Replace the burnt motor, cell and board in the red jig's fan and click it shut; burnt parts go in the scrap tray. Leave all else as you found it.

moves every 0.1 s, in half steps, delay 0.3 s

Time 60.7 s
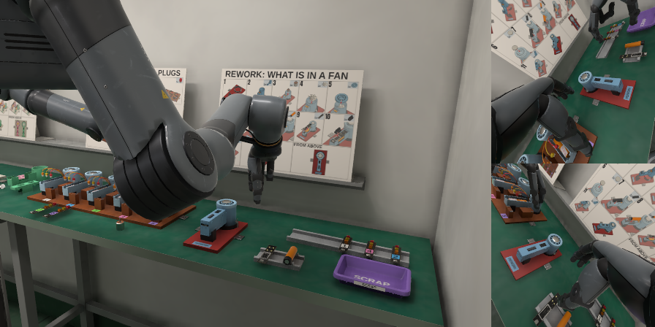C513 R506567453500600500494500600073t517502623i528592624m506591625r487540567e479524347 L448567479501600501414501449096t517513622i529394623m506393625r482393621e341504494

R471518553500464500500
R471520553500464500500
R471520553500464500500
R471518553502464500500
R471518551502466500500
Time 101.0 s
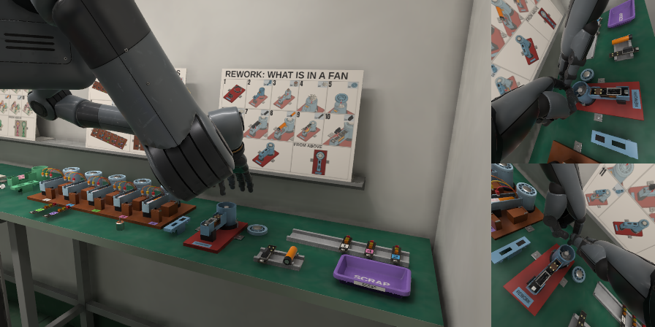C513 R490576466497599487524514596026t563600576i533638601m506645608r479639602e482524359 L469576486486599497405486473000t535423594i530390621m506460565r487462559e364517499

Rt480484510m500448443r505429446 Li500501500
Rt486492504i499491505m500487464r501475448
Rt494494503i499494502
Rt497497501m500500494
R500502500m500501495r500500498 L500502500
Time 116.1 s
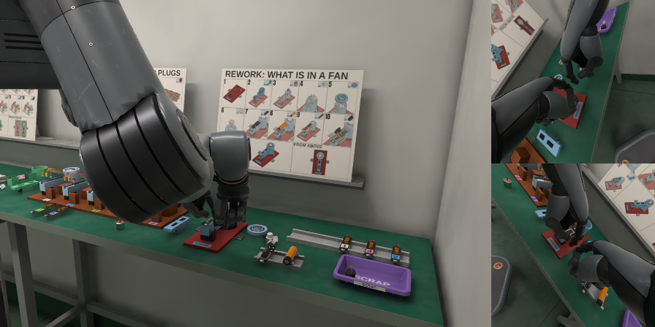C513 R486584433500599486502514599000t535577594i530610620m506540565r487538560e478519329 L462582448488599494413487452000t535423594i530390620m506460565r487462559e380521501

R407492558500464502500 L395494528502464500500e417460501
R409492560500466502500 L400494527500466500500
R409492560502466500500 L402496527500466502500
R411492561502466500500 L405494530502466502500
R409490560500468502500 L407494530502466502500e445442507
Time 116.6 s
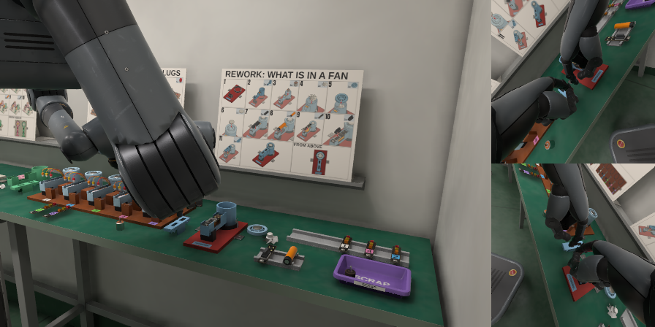C513 R461581449505599487470514594000t535577594i530610620m506540565r487538560e479524346 L434580455491599490434487426000t535423594i530390620m506460565r487462559e356510501

R409490560500468502500 L409494530500468500500e456434512
R416496557500470500500 L415498529500470500500
R429514549502474500500 L430516525500474502500
R447534535502482500500 L449536517500482502500
R471542518502490502500 L473544508502490500500
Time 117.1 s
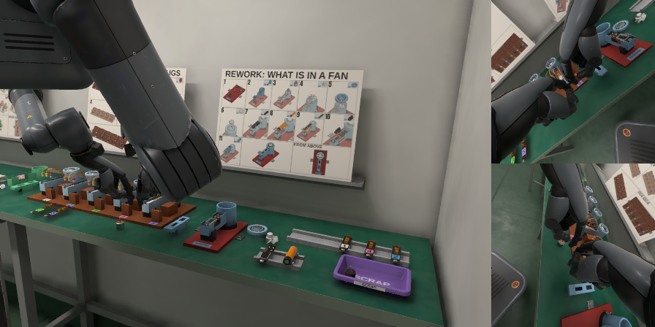C513 R437579466508599489443514581000t535577594i530610620m506540565r487538560e477526369 L409579463494599488459487410000t535423594i530390620m506460565r487462559e342493503

R491538505 L492538501
R502524498 L500522498
hold
R500500498
hold
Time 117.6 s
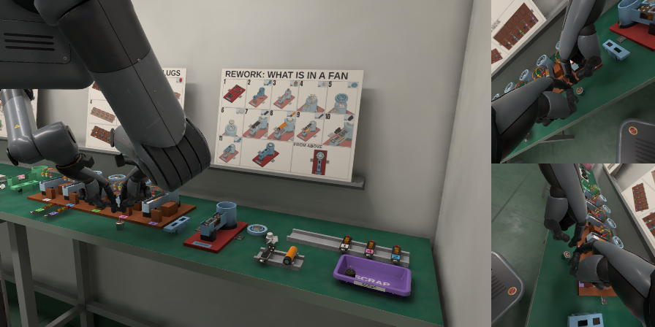C513 R429588471509599490435513575000t535577594i530610620m506540565r487538560e473527376 L402588465495599488468487406000t535423594i530390620m506460565r487462559e340493501

hold
R500502500 L500502500
R502510500 L502510500
R500520500 L502520500
R500520500 L500522500
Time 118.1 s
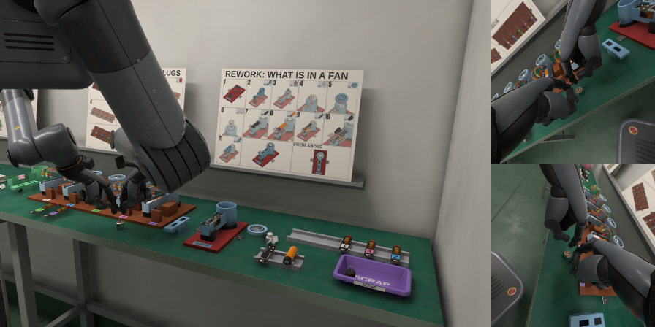C513 R429588471509599490436513575000t535577594i530610620m506540565r487538560e473527376 L402588465495599488467487406000t535423594i530390620m506460565r487462559e340494501

R500518500 L500518500
R500514500 L500514500
R500512500 L500510500
R496508497 L502506500
R494502497 L506502501
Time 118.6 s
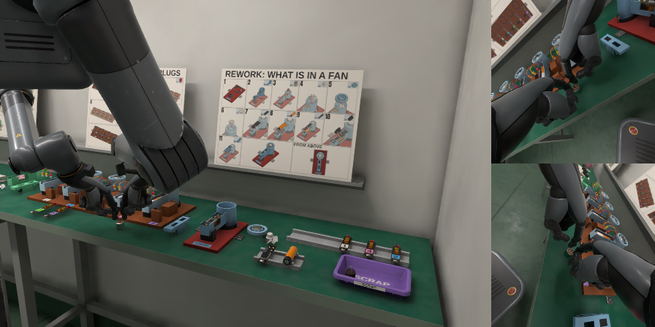C513 R429593471509599490435513575000t535577594i530610620m506540565r487538560e472527376 L403593465495599488467487406000t535423594i530390620m506460565r487462559e340496500

R494500499 L508500501
R494500499 L508500501
hold
R496500497
R496496497 L502496500i500498499
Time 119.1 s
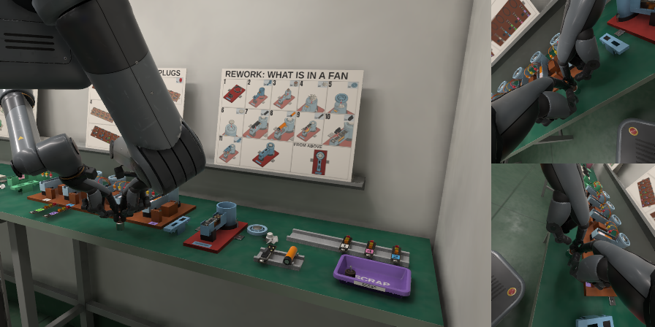C513 R428594471509599491436513575000t535577594i529609621m506540565r487538560e471528376 L404594465495599488468487406000t535423594i529391621m506460565r487462559e341497499

R496492497 L502490500i500497499e505496509
R498486500 L502486500
R498484500i500502499 L502484500i500496499
R498480500i500503499 L502478500i501495498
R498478500 L502476500
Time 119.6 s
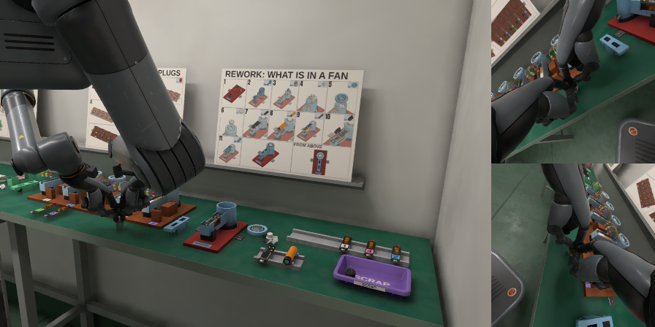C513 R428592470509599490436513576000t535577594i529609621m506540565r487538560e471528376 L404592465495599488468487406000t535423594i529392621m506460565r487462559e341497500

R498484500 L502484500i501495498
hold
Ri500503499 Li501495498
hold
R498494500 L504496501
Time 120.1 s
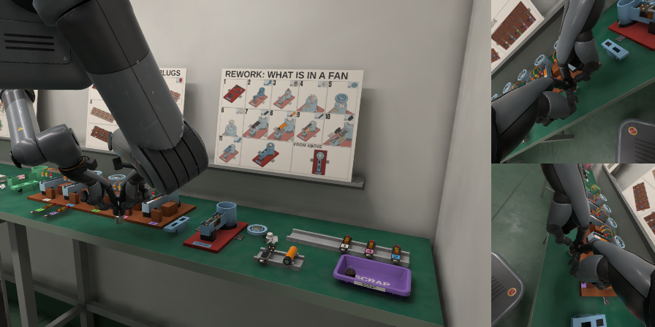C513 R428589470509599490436513576000t535577594i529609621m506540565r487538560e472528375 L404588465495599488468487406000t535423594i529391621m506460565r487462559e340495501

R504476499500502500500 L510476503500504500500
R515458496500506500500i500503498 L522458505500510500500
R539460493500516500500 L545460510500520500500
R564472490500526500500 L568470517500530498500
R578478490500534502500 L584476521500536498500e542502534
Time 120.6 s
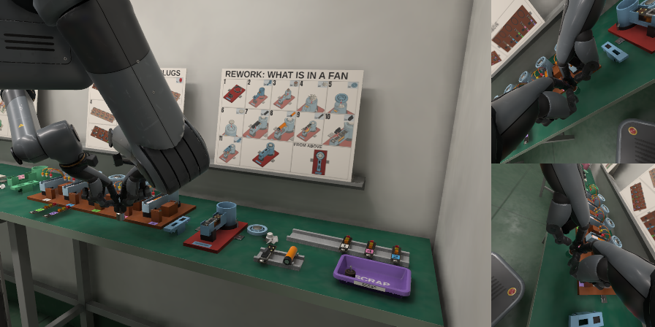C513 R430584470509599490438513578000t535577594i529609621m506540565r487538560e473527374 L405584466494599488466487407000t535423594i530390621m506460565r487462559e341493503

R582480491500536502500 L590478522500538500500e548504537
R582480493500536500500i500503499 L592478522500540500500e548504533
R580478493500536500500 L592478524500540498500e548500533
R579478495500536500500 L596478525500540498500e552498535
R579480497500536500500i500504499 L596478525500540498500e554498532
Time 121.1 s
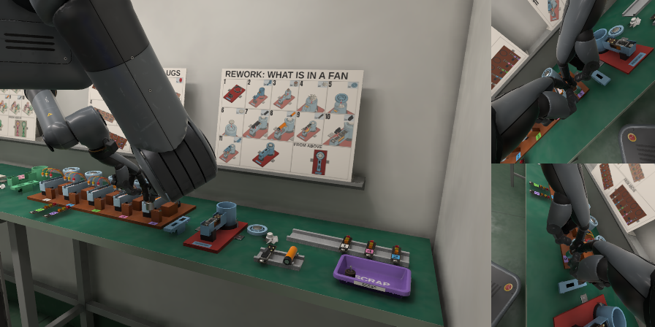C513 R451578468505599488465513593000t535577594i529609621m506540565r487538560e476527365 L425578471490599490439486422000t535423594i530390620m506460565r487462559e350493511

R581480499500536500500 L599478525500540498500e557496530
R579480499500536500500i501505498 L599478525500540498500e559494530
R579480500500536500500 L599478525500540498500e561492528
R576482502500536500500 L599480525498538498500
R566494505500530500500 L588494522498534498500
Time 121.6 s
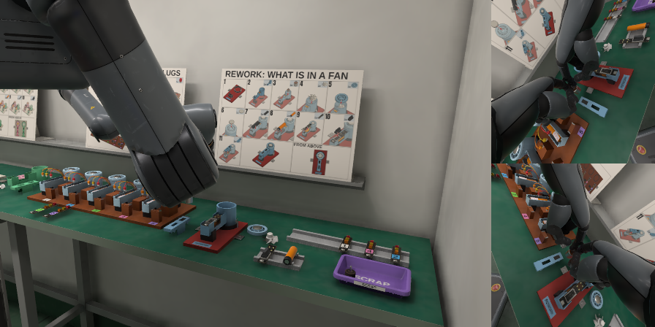C513 R473573466500599487499513599000t535577594i529609621m506540565r487538560e477527360 L450573479487599494416486447000t535423594i530390620m506460565r487462559e365493519

R552512505500524500500 L572512518500528498500
R529532506500514500500i501505498 L543532510500518498500
R510546503 L516544502
R498544502 L502542498
R494536501 L501536496
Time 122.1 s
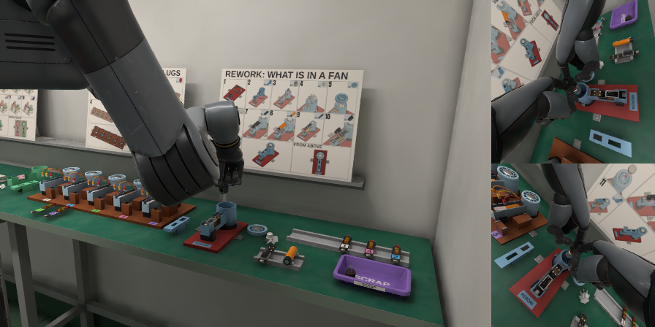C513 R489575467496599486525514596000t535577594i530610620m506540565r487538560e477527361 L470575485486599498405485471000t535423594i530390621m506460565r487462559e379495522

R496526503i500503499 L501528496
R497520504 L501520496
L501512496
R496502503
hold
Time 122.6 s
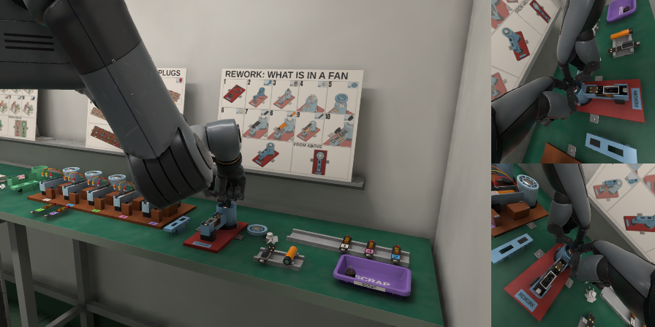C513 R489584467496599486525514596000t535577594i530611620m506540565r487538560e475528361 L471584485486599498405486472000t535423594i529390621m506460565r487462559e379500520

hold
R498502502 L500502498
R498504502 L500504500
R498504502i500503499 L500504498
R498504502 L500506498500502500500
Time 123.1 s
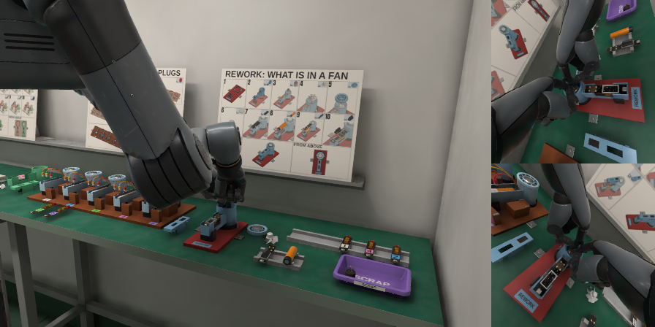C513 R489585467497599486525514596000t535577594i530610621m506540565r487538560e475528361 L471584485486599498405486472000t535423594i529390621m506460565r487462559e379500519

R498506502i500502499 L500506498
R497506504 L500506498
R497506504 L500506498
R496504501i500502499 L498506498
R496502501
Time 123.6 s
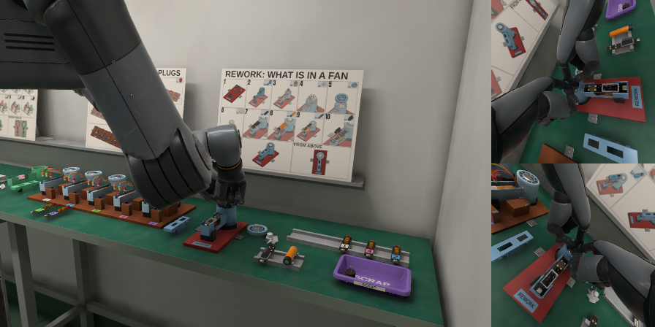C513 R489587467496599486525514596000t535577594i530611620m506540565r487538560e475528362 L471586485486599498405486472000t535423594i530390621m506460565r487462559e379501519

Li501495498
hold
hold
Ri500501500
R498502502 L501502496i500496499
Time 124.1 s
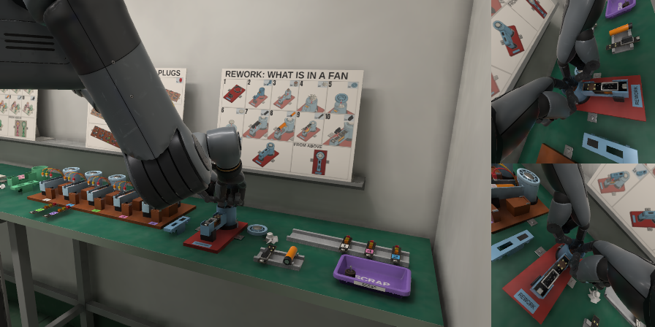C513 R489587467497599486525514596000t535577594i530611620m506540565r487538560e475528362 L470587485486599498405486472000t535423594i530390620m506460565r487462559e379501519

R498506502 L501506496
R500508500 L498508500e502496502
R505504495i500502499 L493504507i500498498
R507498493 L491498509
R505492495i500500499 L493494505i500501500
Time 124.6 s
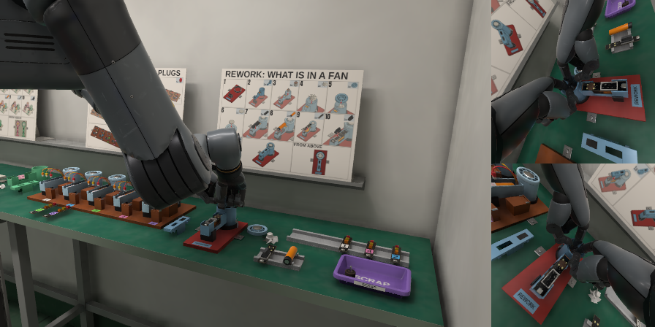C513 R489589467496599487525514596000t535577594i530610621m506540565r487538560e474528362 L470588485486599497405486473000t535423594i530388621m506460565r487462559e380501519

R500482498i500499500 L496484501i500502501
R500468500 L498468500
R500460500i500499501 L500460500
R500460500 L500462500
R502472500 L500472500i500501500
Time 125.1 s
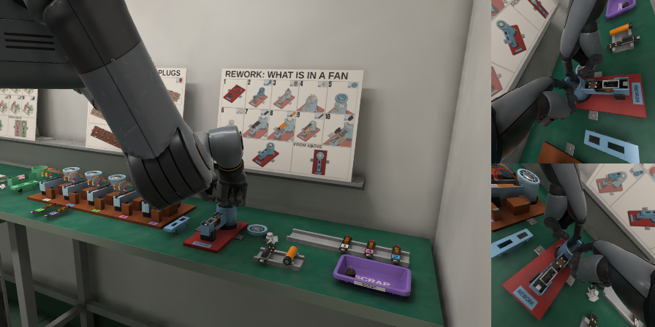C513 R490585466497599487524514596000t535577594i530611620m506540565r487538560e476527360 L469584486486599498405486473000t535423594i530389620m506460565r487462559e378498520

R502488500
L500498500
hold
hold
R513494490 L513494490
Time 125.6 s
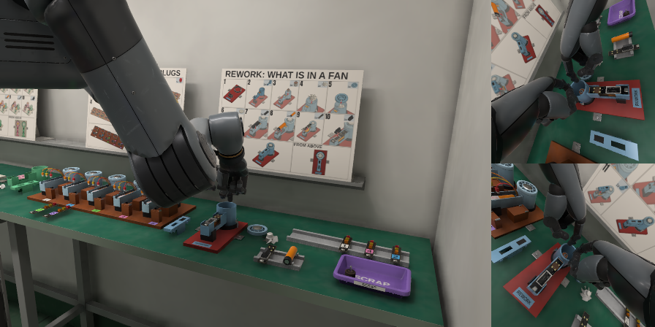C513 R490579466497599487524514596000t535577594i530610621m506540565r487538560e477527360 L469578486486599498405486473000t535423594i529390620m506460565r487462559e378495522

R529490478 L529490480
R551504465 L551502468
R569520455 L568520457
R580530448 L577530450e579554470
R584532447e525482465 L580532448e581548465
R577530450e524480471 L575528452e574542460
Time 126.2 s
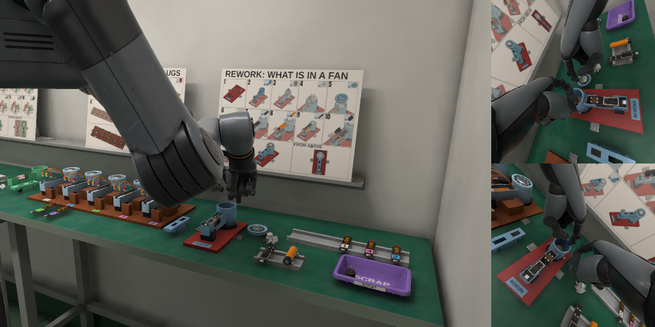C513 R500580459497599486524514596000t535577594i530610621m506540565r487538560e480525355 L479579480486599497405486473000t535423594i529390620m506460565r487462559e387503519

R566528456e517482478 L564526456e562532460
R544530470e510492489 L542528469
R527530481500502498500e503498496 L524530483
R511518493 L509520495
R502506498 L502506500
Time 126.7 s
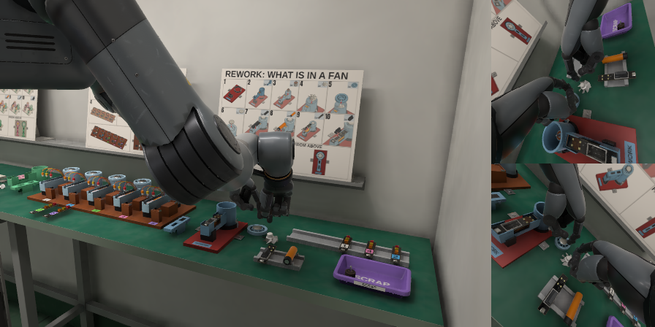C513 R519588447496599487524514596000t535577594i530610621m506540565r487538560e485521348 L497587468486599498405486473000t535423594i530390620m506460565r487462559e406513509

hold
hold
R498510500 L498510498
R500520500 L500520498
R500522500 L500522500
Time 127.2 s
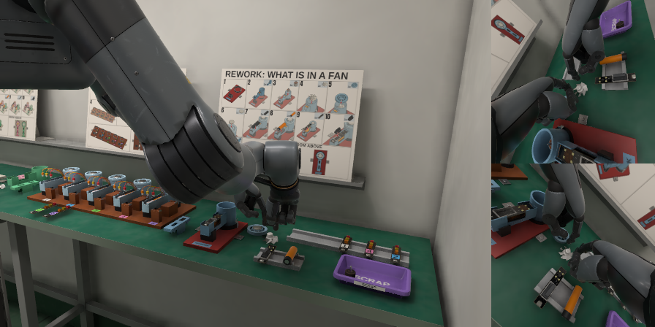C513 R520591446497599487525514596000t535577594i530610621m506540565r487538560e485521348 L499590467486599498405486473000t535423594i530390620m506460565r487462559e407514507

R500518500 L500518502
R500516500 L500516500
R500514500 L500512500
R498506502 L500506498
R496502503 L503502496
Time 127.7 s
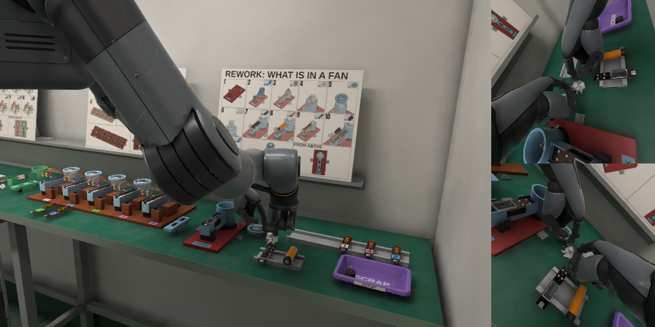C513 R520596446497599487525514596000t535577594i530610621m506540565r487538560e484522350 L499595467486599498405486473000t535423594i530390620m506460565r487462559e407516505

R496500503 L504500497
R496500503
L502500498
hold
R500496500i500501499 L500494498
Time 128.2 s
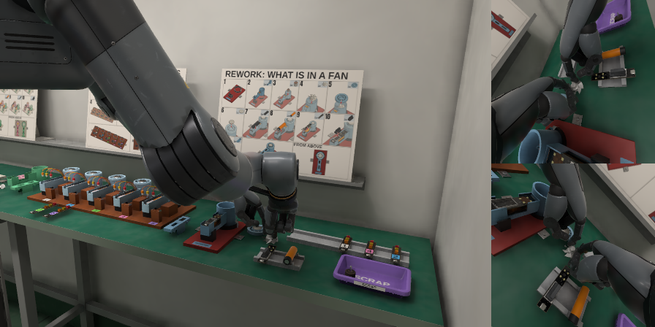C513 R520597446497599487525514596000t535577594i529610621m506540565r487538560e484522350 L499596467486599498405486473000t535423594i529390620m506460565r487462559e408516505

R500492500 L500490498
R500486500i500502499 L500488500i500499500
R498482500 L500484500
R498480502 L500478500i500499500
R500480500i500502499 L500478498i500498500
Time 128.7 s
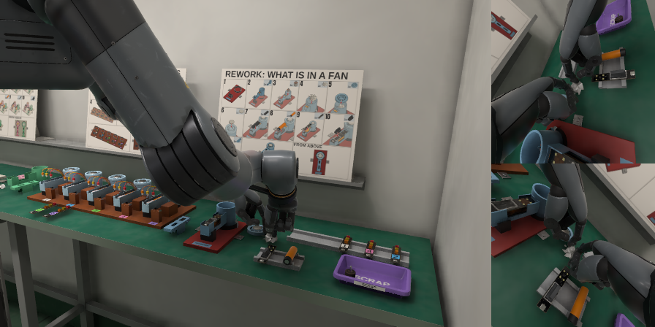C513 R520595446497599487525514596000t535577594i529609621m506540565r487538560e484522350 L499595467486599498405486472000t535423594i529391621m506460565r487462559e408516505

R500486500 L500486498
R500494500 Li500498499
Li500497499
Ri500502500
Li500497499
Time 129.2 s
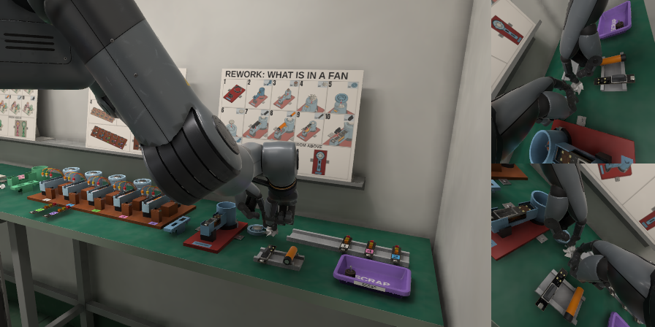C513 R520591446497599487525514596000t535577594i529609620m506540565r487538560e484521349 L499591466486599498405486472000t535423594i529391621m506460565r487462559e407515506

hold
Ri500502499
R496488503i500503499 L498488502i500497498
R493468505 L494468503
R478456515 L478456513e482476530
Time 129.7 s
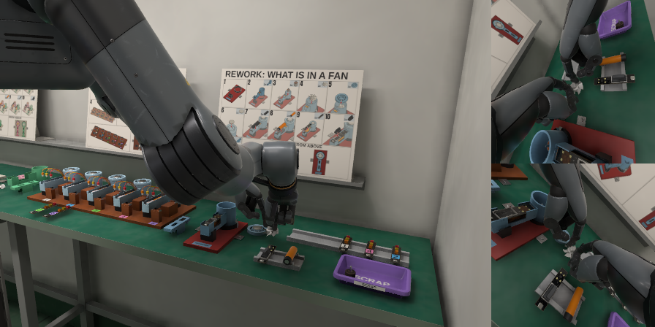C513 R520591446497599487525514596000t535577594i529609621m506540565r487538560e484521349 L499591467486599498405486472000t535423594i530390621m506460565r487462559e407515506

R456456528i500503498 L458456525i500499499
R438460540i500504498 L442460539
R427462547i500503498 L431462545
R423462550i500502499 L425464548i500499499
R423462550 L425464546
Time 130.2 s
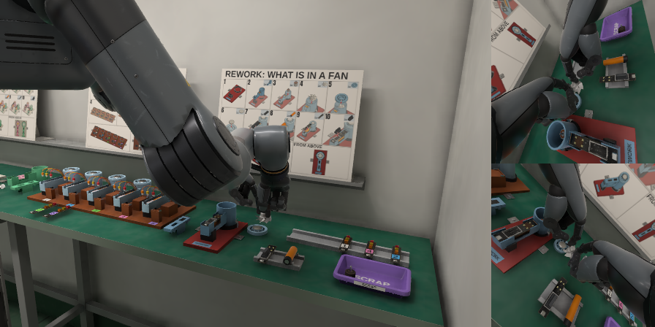C513 R512582452497599487525513596000t535577594i530610620m506540565r487538560e484522350 L491581472486599498405486472000t535423594i529391620m506460565r487462559e399509514

R429470547 L430470543i500498499e433440531
R436482540 L438482538i500497500e444442525
R456502528 L458502527
R476522517 L478522513i500498500
R491526507 L491526505
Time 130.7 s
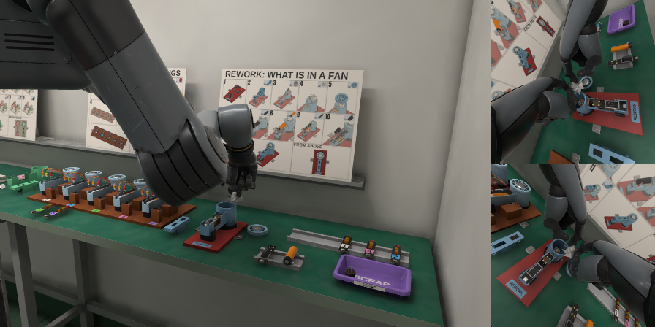C513 R493573464497599487525514596000t535577594i530610620m506540565r487538560e479526358 L472573484487599498405487472000t535423594i529391620m506460565r487462559e380495522

hold
hold
L500500498
Li500498499
R498502500 L500502498
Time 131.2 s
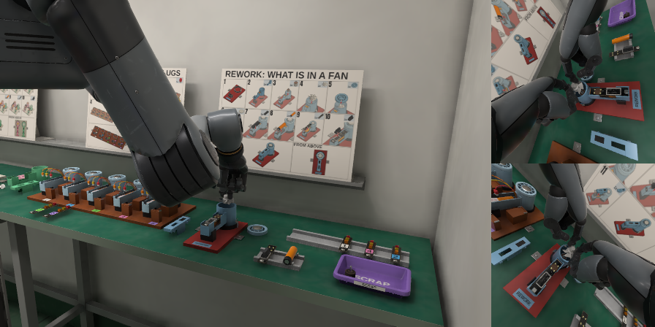C513 R490577466497599487525514596000t535577594i530610620m506540565r487538560e478527360 L469577486486599498405486472000t535423594i529390621m506460565r487462559e378494522

R498504500 L500504498
R500510500 L500510498i500497499
R500516500 L500516498
R498520500 L500520498
R498520500 L500520498
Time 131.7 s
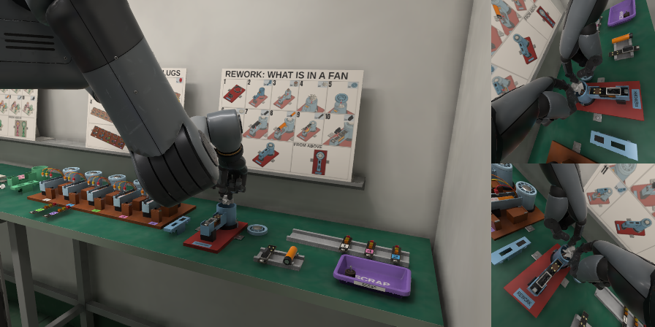C513 R490578466497599487525514596000t535577594i530610620m506540565r487538560e477527360 L469578486486599498405486472000t535423594i529391621m506460565r487462559e378495522

R500518500i500502500 L500518498
R500516500 L500518498
R498516500 L500518498i500497498
R498516500 L500516498
R500512502 L502510500
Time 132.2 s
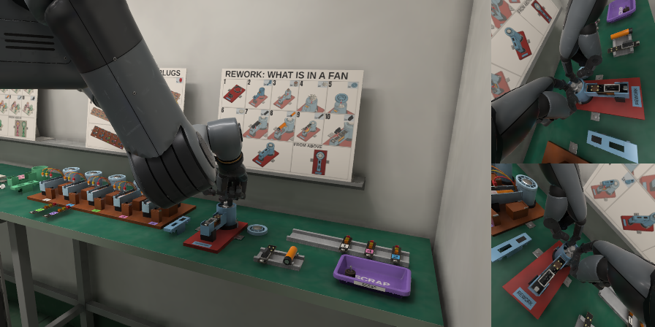C513 R490583466497599487525514596000t535577594i530610621m506540565r487538560e476527360 L469583486486599498405486472000t535423594i530390621m506460565r487462559e378498520

L502504500i500498499
Li500499500
R498500500i500502499 Li500498500
Li500499500
Ri500502498
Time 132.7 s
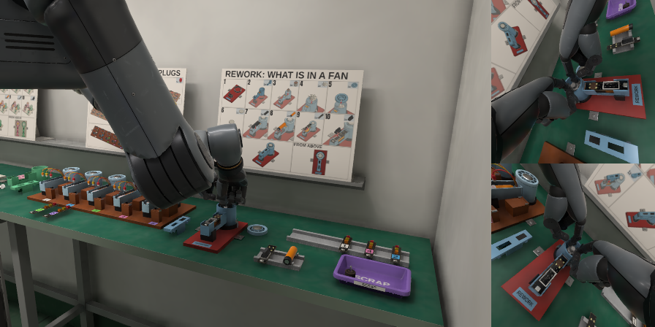C513 R490586466497599487525514596000t535577594i529610621m506540565r487538560e476527361 L469585486486599498405486472000t535423594i530390620m506460565r487462559e378499519

Ri500503498 L500500498i500498499
hold
R502498498 L498500502
R505498495 L496498503
R504496497 L496496503
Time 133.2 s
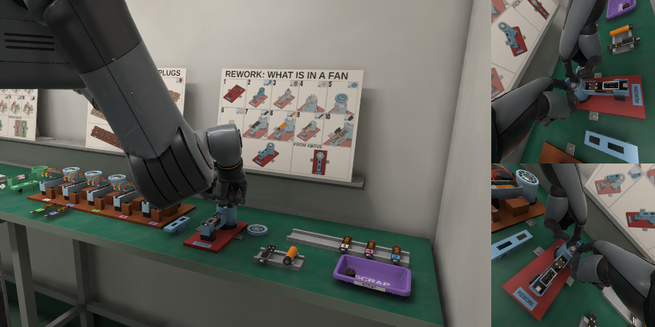C513 R490586466497599487525514596000t535577594i530610620m506540565r487538560e476528360 L469585486486599498405486472000t535423594i529390621m506460565r487462559e378499519

R502492498i500499501 L497492504i500500501
R502478498i500498501 L500478502i500501501
R502466498 L500466502i500502501
R500462498 L500462500
R500468500i500499500 L498468500
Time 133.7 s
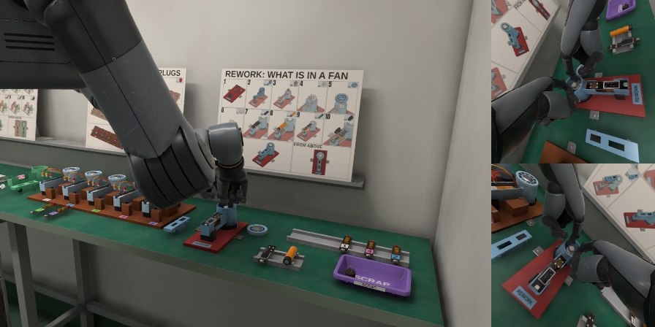C513 R490583465497599487525513596000t535577594i530612620m506540565r487538560e476527360 L469583486486599497405486473000t535423594i530388620m506460565r487462559e377498520

R500482500 L500482500
R500494500
L500500500
hold
hold
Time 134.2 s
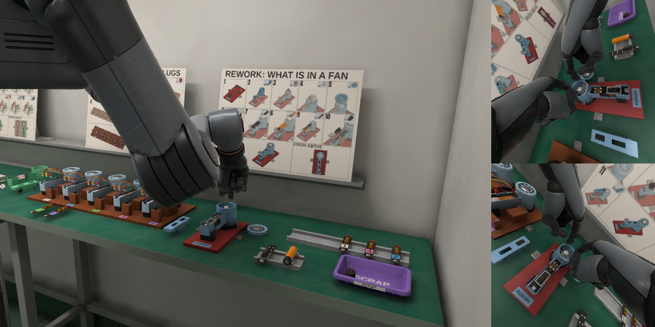C513 R491577465497599487525513596000t535577594i530610620m506540565r487538560e478527359 L469576486486599498405486473000t535423594i530390621m506460565r487462559e377494522

Rt500494508i500500501m500500501
Rt497473523i500498502m500501503r500500501
Rt490436531i500496503m500501505r500501504
Rt486426521i499496503m500503508r500502506
Rt485439505m500502507r500502506
Rt490465495m500502505
hold
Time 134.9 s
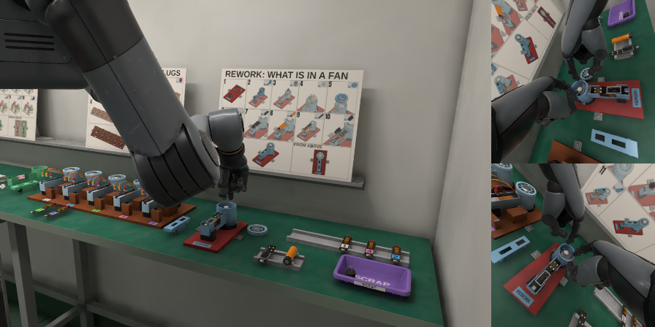C513 R491577465497599487525514596023t530535624i529608623m506541569r487538562e478526359 L469576486486599498405486473000t535423594i530390621m506460565r487462559e377494522

Rt498494498
hold
hold
hold
hold
